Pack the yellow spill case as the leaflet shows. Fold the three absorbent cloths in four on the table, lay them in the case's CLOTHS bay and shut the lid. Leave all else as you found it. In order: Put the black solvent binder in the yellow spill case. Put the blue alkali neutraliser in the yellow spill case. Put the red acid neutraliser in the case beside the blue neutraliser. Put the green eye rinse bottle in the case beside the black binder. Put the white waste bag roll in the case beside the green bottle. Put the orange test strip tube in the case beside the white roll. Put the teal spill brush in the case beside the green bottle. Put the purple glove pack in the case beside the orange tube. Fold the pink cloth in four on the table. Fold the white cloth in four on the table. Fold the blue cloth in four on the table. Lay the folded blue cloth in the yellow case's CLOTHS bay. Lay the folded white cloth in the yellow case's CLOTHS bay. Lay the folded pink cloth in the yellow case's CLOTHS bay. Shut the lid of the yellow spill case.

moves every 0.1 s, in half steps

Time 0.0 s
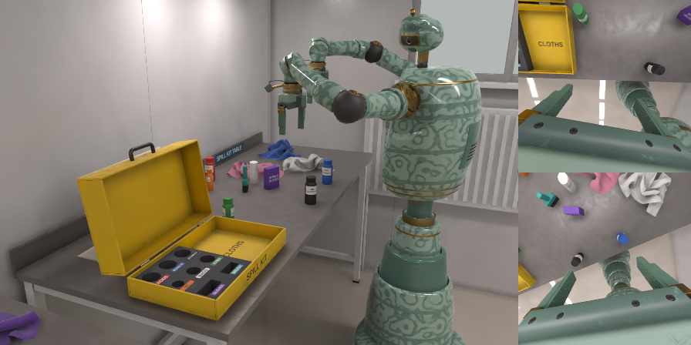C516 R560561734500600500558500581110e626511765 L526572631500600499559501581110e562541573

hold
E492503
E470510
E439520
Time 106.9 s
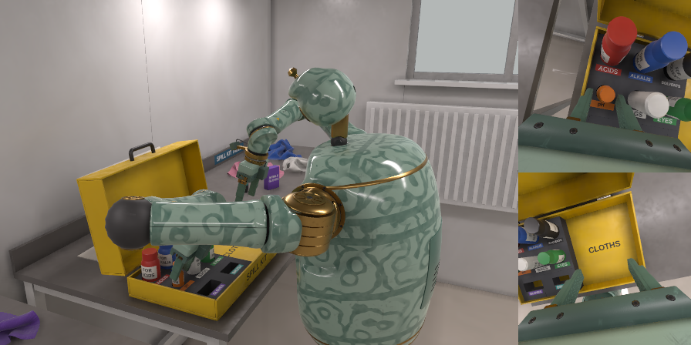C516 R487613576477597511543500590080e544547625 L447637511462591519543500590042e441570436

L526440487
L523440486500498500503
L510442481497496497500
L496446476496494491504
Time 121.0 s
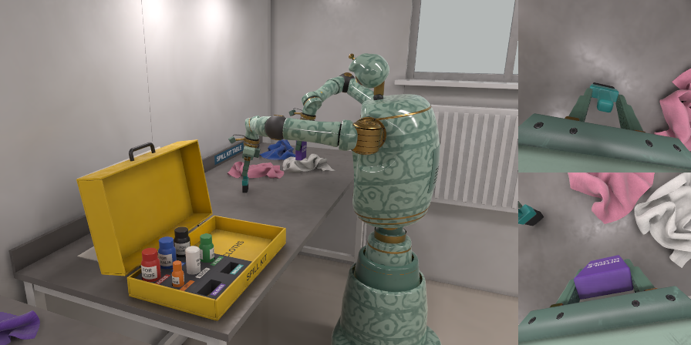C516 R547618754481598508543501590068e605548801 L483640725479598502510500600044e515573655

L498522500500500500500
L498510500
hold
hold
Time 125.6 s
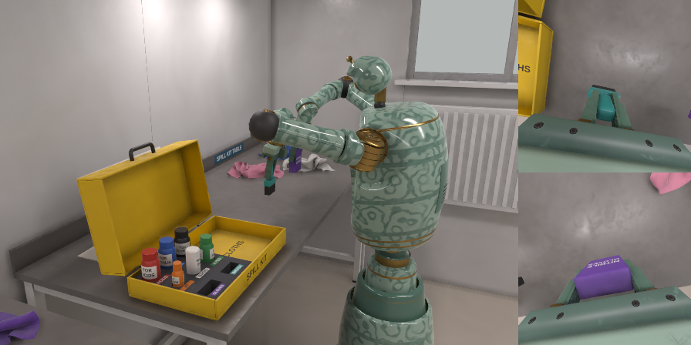C516 R535618704481598508544501590068e594548754 L507618645481598509543500590021e502554573

B489552498
B490548499
B490545499
B491540499
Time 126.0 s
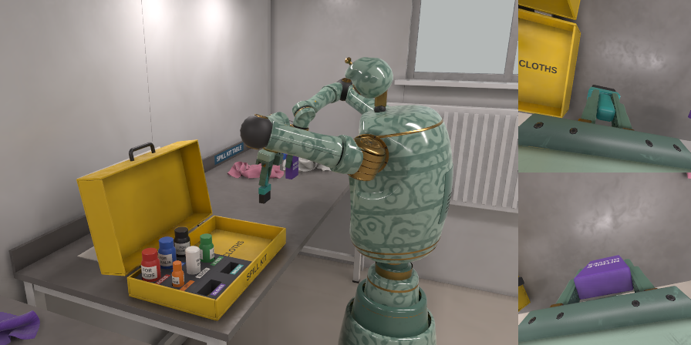C516 R530618684481598509544500590068e590548732 L502618625481598509544500590021e496554552

B493533499
B495527499
B496520499
B497513499
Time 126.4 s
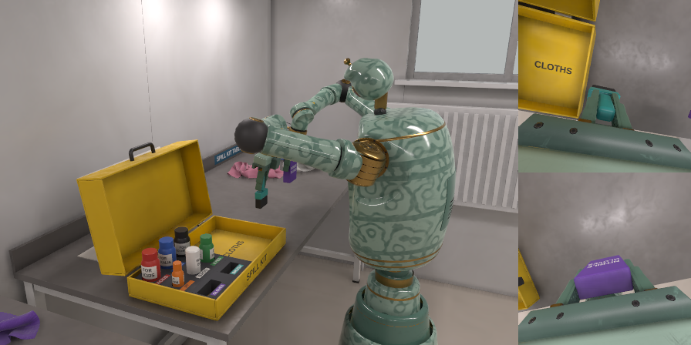C516 R528618673481598509544500590068e587548721 L499618615481598509544500590021e493554541

hold
B500504500
B500509500
B499516500
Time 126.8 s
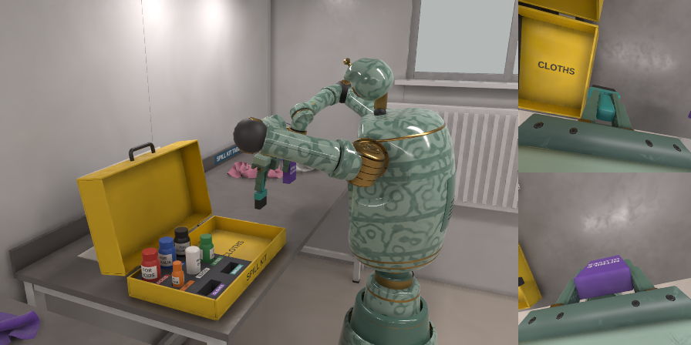C516 R527618671481598508544501590068e586548718 L498618613481598509544500590021e492554538

B499522500
B499529500
B499535500
B498540500
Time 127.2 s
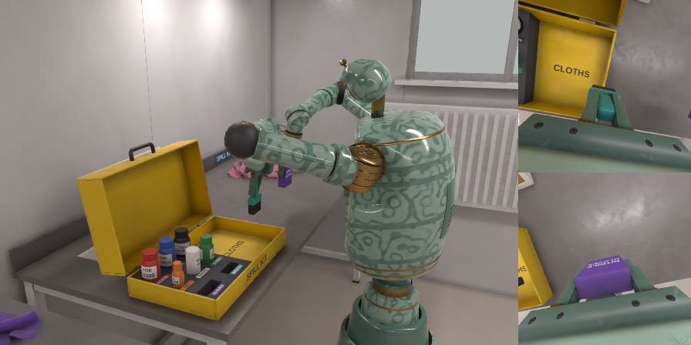C516 R521618658481598508544501590068e581548707 L492618600481598509544500590021e487554527

B498545500
B498551500
B498553501
B497557500
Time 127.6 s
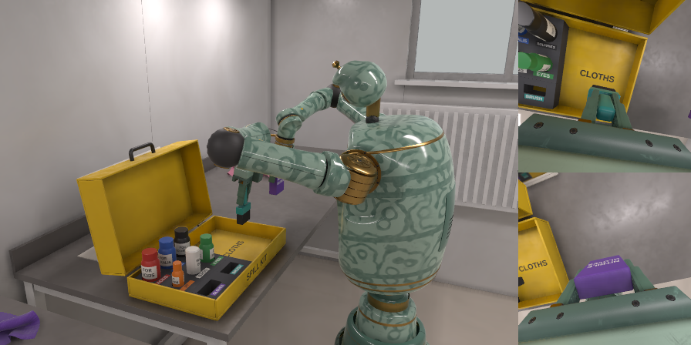C516 R512618638481598509544501590068e572548687 L483618580481598509544500590021e478554507

B497559500
B498562500
B498561500
B497562500
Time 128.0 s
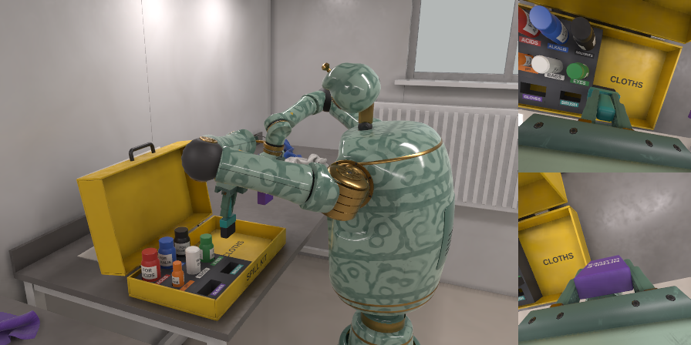C516 R501618614481598509544500590068e562548663 L472618555481598509544500590021e468554483

B497560500
B498559500
B498557500
B497554500
